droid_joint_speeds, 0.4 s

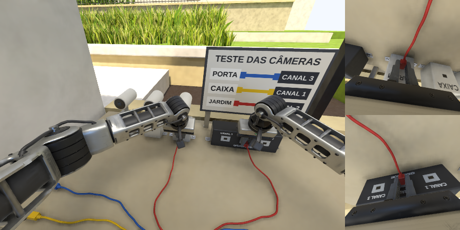R joints 63 36 -56 79 -129 84 -140, 605 -248 54, 38 -4 -92, 11 99 0, 15. L joints 76 8 -78 63 -130 71 -130, 633 11 54, 50 -6 -86, 12 99 0, 15. Torso joints 385. Base. Camera 131 7 442, 86 6 -50, 8 -100 0

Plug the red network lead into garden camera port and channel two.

[0.00, -0.01, 0.00, -0.02, 0.01, 0.00, -0.01, 0.64, 0.00, 0.00, 0.01, -0.02, 0.02, 0.00, -0.03, 0.65, 0.000, -0.001, 0.000, 0.000]
